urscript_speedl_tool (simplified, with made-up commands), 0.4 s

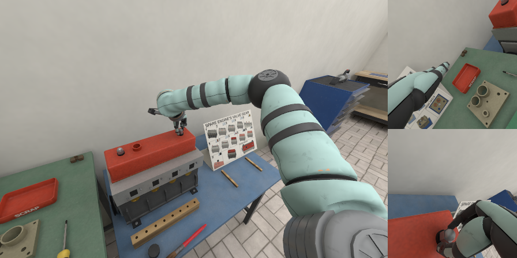R -40 378 538, 0 100 1, 42 -1 91, 15, tips 13 20 105, 13 59 105, 6 37 58. L -488 315 60, 0 100 -1, 36 -1 -93, 25, tips 46 -87 63, 22 -120 81, 4 -129 86. Base. Head -34 30. Camera 1422, 3 56 83, 100 -5 0

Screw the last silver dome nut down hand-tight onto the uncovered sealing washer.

right: speedl(in_tool([-0.002, 0.000, 0.000, 0.02, 0.01, -1.98]), a=5)
right: rq_move(206)
right: set_thumb([0.000, 0.000, 0.000])
right: set_index([0.000, 0.000, 0.000])
right: set_middle([0.000, 0.000, 0.003])
left: speedl(in_tool([0.001, 0.001, -0.001, 0.00, 0.00, 0.00]), a=5)
left: rq_move(178)
left: set_thumb([0.000, 0.000, 0.000])
left: set_index([0.000, 0.000, 0.000])
left: set_middle([0.000, 0.000, 0.000])
set_base([0.000, 0.000, 0.000])
set_head([0.00, 0.00])
